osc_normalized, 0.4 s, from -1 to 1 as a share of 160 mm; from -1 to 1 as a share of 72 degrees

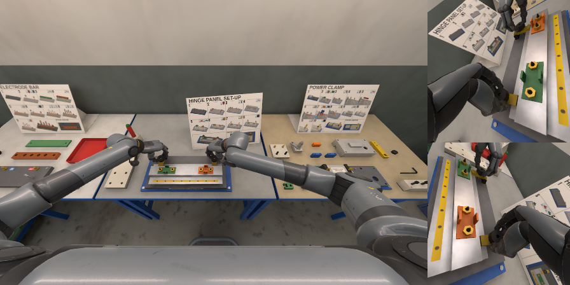R 519 -5 83, 0 0 -100, 62 79 0, 28, tips 16 25 123, 26 70 125, 6 68 124, -13 42 57. L 520 277 81, 1 1 -100, -66 75 0, 28, tips 17 -23 123, 25 -68 125, 6 -66 124, -13 -42 57. Base. Head 0 52. Camera 125 0 715, 61 0 -79, 0 -100 0

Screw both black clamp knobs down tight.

[-0.006, 0.003, 0.002, 0.004, 0.000, -0.562, 0.73, 0.000, 0.000, 0.000, 0.000, 0.000, 0.000, 0.000, 0.000, 0.000, 0.000, 0.000, 0.000, 0.000, -0.007, 0.002, -0.004, 0.001, -0.566, 0.73, 0.000, 0.000, 0.000, 0.000, 0.000, 0.000, 0.000, 0.000, 0.000, 0.000, 0.000, 0.000, 0.000, 0.000, 0.000, 0.000, 0.000]
